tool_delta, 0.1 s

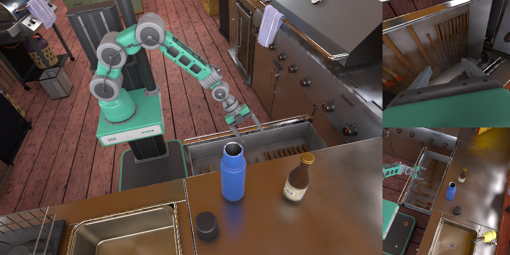R 181 806 699, 50 81 -32, 87 -48 14, 90. Camera 1523, -9 71 69, 99 13 0

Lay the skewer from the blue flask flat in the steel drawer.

done
